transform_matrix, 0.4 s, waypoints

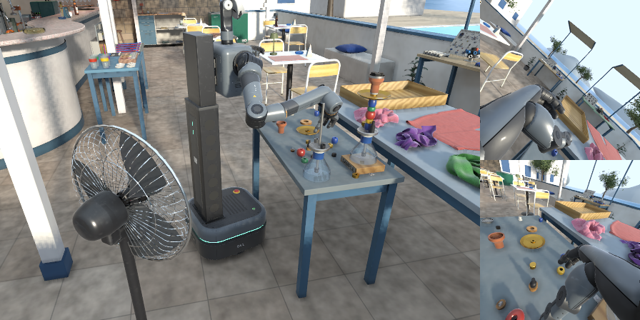R 366 -417 860, -16 37 -91, 94 35 -2, 96, tips 17 -11 123, 28 100 125, 6 104 124, -13 40 67. L 478 374 1112, 42 -89 -17, -90 -43 0, 36, tips 17 -20 124, 26 -73 125, 6 -73 124, -13 -40 67. Base. Camera -741 -1641 1492, 41 79 -45, 88 -47 -1
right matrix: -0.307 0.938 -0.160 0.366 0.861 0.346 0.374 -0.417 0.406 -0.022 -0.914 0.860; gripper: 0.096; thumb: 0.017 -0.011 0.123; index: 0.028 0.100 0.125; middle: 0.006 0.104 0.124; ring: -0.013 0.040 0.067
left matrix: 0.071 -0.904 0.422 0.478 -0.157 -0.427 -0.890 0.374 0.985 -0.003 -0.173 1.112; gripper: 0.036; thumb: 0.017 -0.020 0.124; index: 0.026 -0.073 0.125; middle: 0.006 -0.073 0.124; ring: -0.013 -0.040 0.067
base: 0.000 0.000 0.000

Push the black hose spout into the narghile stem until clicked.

right matrix: -0.425 0.897 -0.119 0.370 0.868 0.441 0.227 -0.375 0.256 -0.007 -0.967 0.829; gripper: 0.061; thumb: 0.017 0.007 0.124; index: 0.027 0.080 0.125; middle: 0.006 0.083 0.124
left matrix: 0.071 -0.904 0.422 0.478 -0.157 -0.428 -0.890 0.374 0.985 -0.003 -0.172 1.112; index: 0.026 -0.072 0.125; ring: -0.013 -0.041 0.066
base: 0.000 0.000 0.001
